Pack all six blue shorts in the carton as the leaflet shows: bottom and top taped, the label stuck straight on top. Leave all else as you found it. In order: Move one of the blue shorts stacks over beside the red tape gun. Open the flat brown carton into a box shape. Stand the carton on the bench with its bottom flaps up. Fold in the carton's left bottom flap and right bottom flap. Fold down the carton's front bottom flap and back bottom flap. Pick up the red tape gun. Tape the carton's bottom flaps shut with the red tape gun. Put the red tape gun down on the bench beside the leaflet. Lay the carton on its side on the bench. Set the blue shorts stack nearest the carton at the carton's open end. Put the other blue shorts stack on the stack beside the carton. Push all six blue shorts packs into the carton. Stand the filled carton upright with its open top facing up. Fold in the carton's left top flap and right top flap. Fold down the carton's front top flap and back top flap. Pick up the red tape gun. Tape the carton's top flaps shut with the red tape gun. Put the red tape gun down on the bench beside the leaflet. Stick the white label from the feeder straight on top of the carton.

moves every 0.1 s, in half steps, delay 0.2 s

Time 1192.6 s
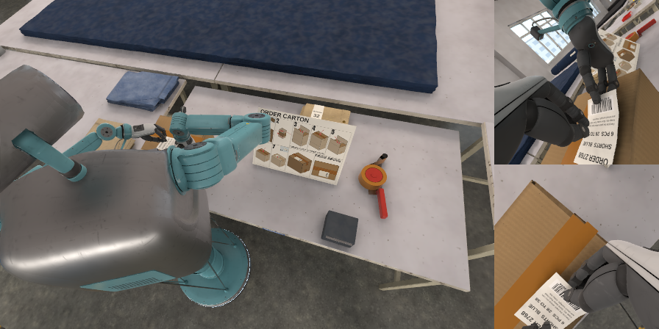C560 R399715400425559530557581483000t516541624i520552624m504551625e490664375 L383712405535593515414538464000t515459624i521449626m504451625e299671337

R497502501497500492500 L504524497
L503522499
L503522499
L500518500
L501522498t502486494i499511495m501505497e504500502
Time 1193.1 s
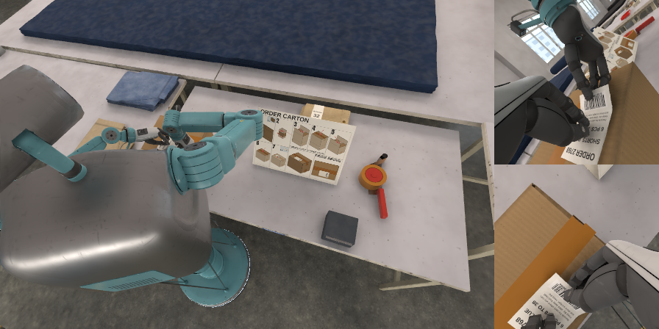C560 R399716400431567528564574480000t516541624i520552624m504551625e484663378 L384718404535593515415538464000t515458624i521449626m504450625e301674336

L503522499t503475487i498520490m501509495e504500502
L503522499t504471482i497524487m501512493
hold
Lt505474484m501510495
Rt501514494i500494498m500494496
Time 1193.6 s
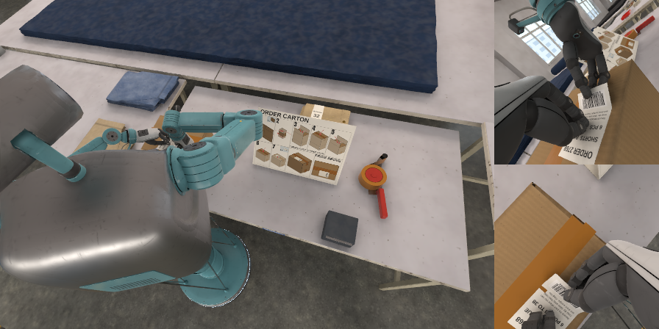C560 R399716400431567528564574480000t516541624i520552624m504551625e484663378 L384719404535592515415538465000t514452621i521449625m504452623e301673336

hold
R499500502 Li498523488
hold
Lt506474485i497524487
hold
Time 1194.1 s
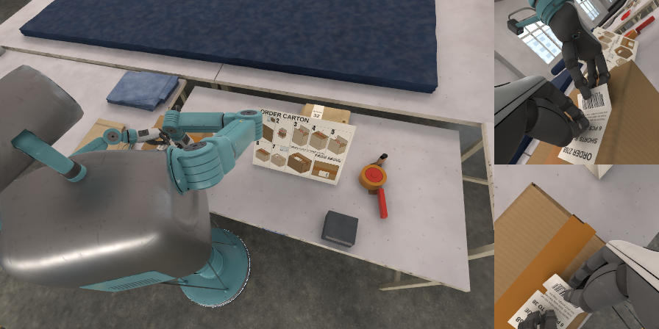C560 R399716400431567528564574480000t515541623i520552624m504551625e483663378 L384719404535592516415539465000t513452621i521450625m503453623e302674336

R502500501t501512496m501495498
Rt500505498i500498499m500498499 Lm502508496
R502498501t500499500i500501500m500501500 Lt506476486i497521489m502507497
R502496501t500499500 Lt504483490i498516492m501505498
Rt500498500i500502500m500502500 L497516496t502490494i499511495m500503499
Rt500498500i500502500 Lt502497498i501506498m501500501
Rt500495500i500505500m500505499 Lt502490495i499512495m501503500
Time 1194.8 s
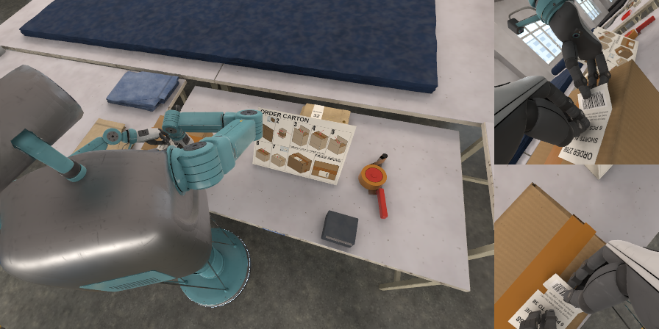C560 R399716400431567528564574480000t515540624i520553625m504553625e484663378 L384719404535592516415539465000t513452621i521450625m503453623e302674336

Ri500506500m500507499 Lt503478488i496518491m501507497
Rt500496500i501506500m500508499 Lt504474485i495521488m501508496
Rm501507500 Li496521488
Rt500498501i501501501m501506501 Li499522488
R504502500m501506502 Lt506476486
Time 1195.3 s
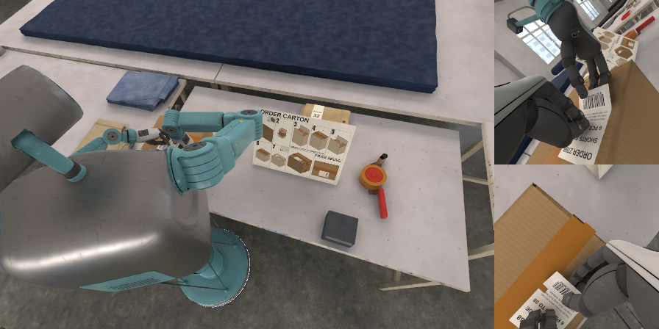C560 R398715400431566528564575481010t515534624i521561625m504559624e483663378 L384719404535592516415539465000t513451620i520451625m502453623e302674336

R504500500i500499500m500506502 Li498521489
R504498502m500506502 Lt505481489i499517491m502507497
R504496502 Lt503488493i500512495m502504499
R504496502m500505502 Lt502496497i501507498m501502501
Rm500503502 Lt500504500i500501500m501499502
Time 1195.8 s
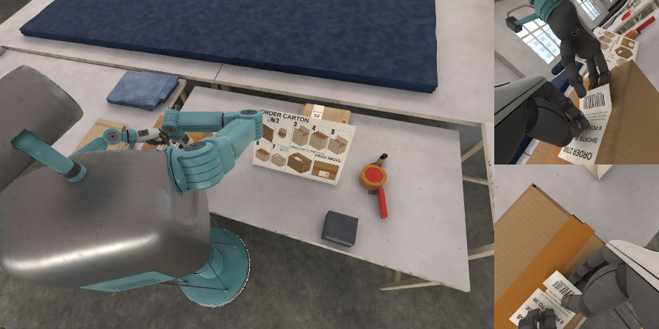C560 R398715400431566528564575480013t515533625i521561625m505561625e484662378 L384719404536592515415539465000t513450620i521451625m502452623e302674336

Lt498510502i498495502m500498502
Rm499501501
R499500502m499499500
Lt498507502i501498501
Rm500498499
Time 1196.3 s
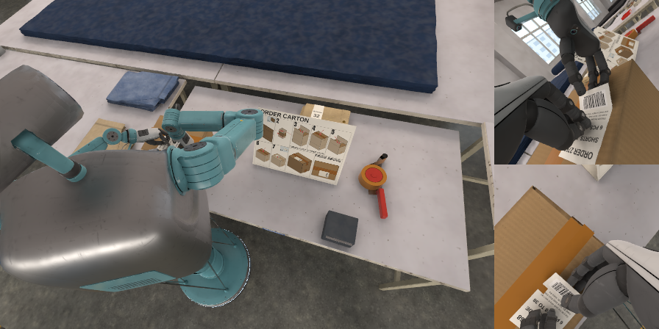C560 R399714400431567528564574480015t515533625i521561625m504565627e484662379 L384719405535592516415539465000t514452619i523451625m503452623e302674336

Rm500497499 Lt498507502i501497501
Lm499497503
R497500501 Lt497507501
hold
hold
Li499501499
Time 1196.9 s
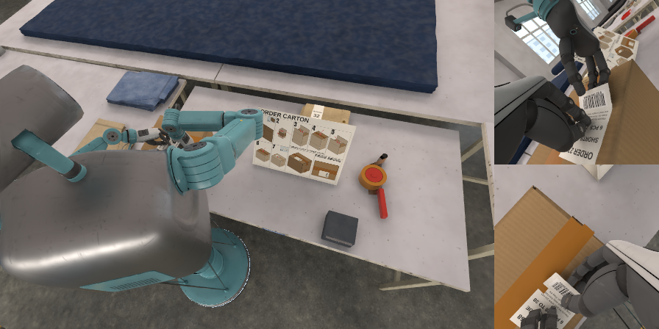C560 R399714400431567528564574480013t515533625i521561625m504561626e484662379 L384719405535592516415539465000t514455619i525448626m503453623e302674336

Li499502499m500497502
R501500503 Lt499499501i498504499m500498502
R504500500 Lt501485496i498512496m500503499
R510500498 Lt503474488i497520490m501508496
R519502494 Lt504472486i496520489m502509496
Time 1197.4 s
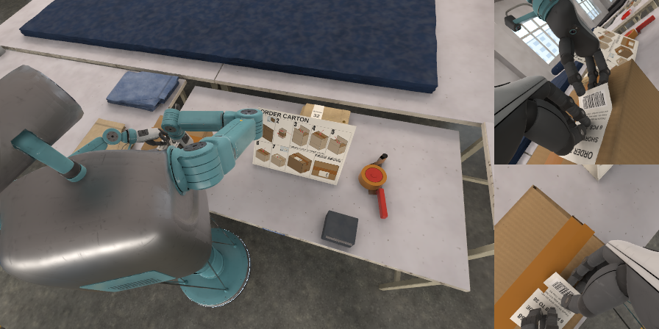C560 R399714400431567528564574480013t515533625i521561625m504561626e484662379 L384719405535592516415539465000t513458619i523450625m503452624e301674336

R526500493
R532494489 Lt506476487i499518489m502510495
R538484488 Lt506475486
R544470484 Lt506474486
R547462483 L501514494
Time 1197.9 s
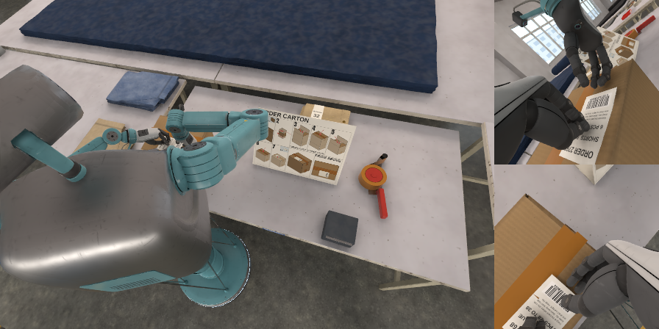C560 R405713398431567528564575480013t515533625i521561625m504561626e491660376 L384719405535592516415539465000t513452620i520455623m507450625e301674336

R542462483 L503508495t505479489i499514492m497510495
R532468489 L505498494t503487493i499510495m497507497
R519480494 L509488496t502494497i501504499m498504499
R508492497 L516480495t501502500i502499501m500501500
R503498499 L530480490t500507501i502496502m500500501
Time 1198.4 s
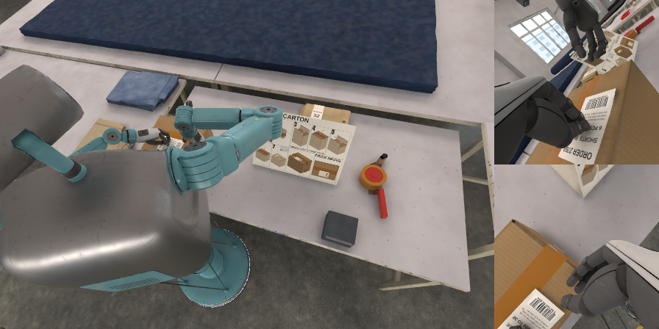C560 R415705394431566528564575480013t515533625i521561625m504561626e500655374 L384719404535593515414538465000t512451620i520455623m503449625e301673336

L540486487i501496501
L542498488m500499501
L535510489t499505501
L524518492
L513520496t500499500i500502500m500501500
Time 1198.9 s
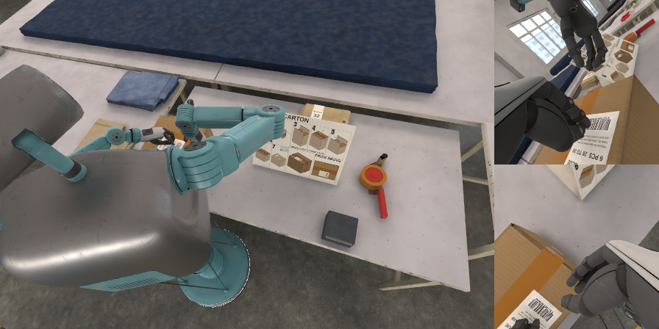C560 R416703394431567528564574480013t515533625i521561625m504561626e501654373 L392715402534593515414537464000t513455620i523451625m503449626e303673338

L505518498t502485494i498512496m500506497
Lt501508502i499499500m500499500
L496500500t500508503m500499501
L487492504m501499501
L476484508t501505503
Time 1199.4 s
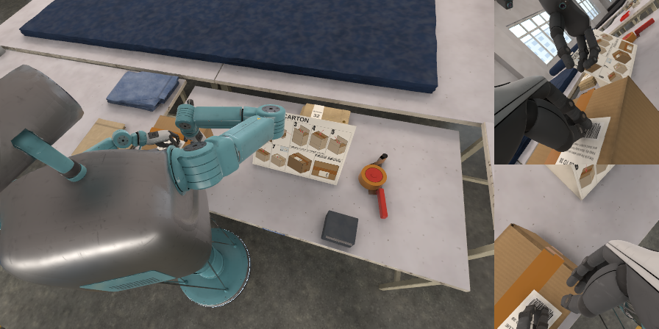C560 R416703394431567528564574480013t515533625i521561625m504561626e501654373 L396719400535593515415538465000t512456620i524455624m503449625e306675338

L462482512t502502502
L449486517i500496501m500501499
L442494518t502498500
L444502517t502497500
L455510513
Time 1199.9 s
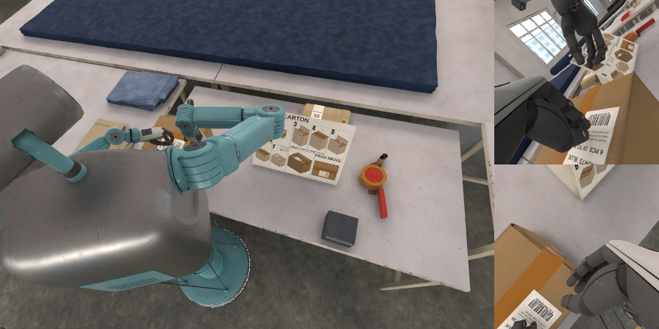C560 R416704394431567528564574480013t515533625i521561625m504561626e501654373 L388715403535593515414538465000t513463624i522453625m504449626e302673337

L468516511t501497500i500497501
L483520507t501497500
L492520503t502496501m501500500
L497522501
L500524500t501494497i499506497m501504498
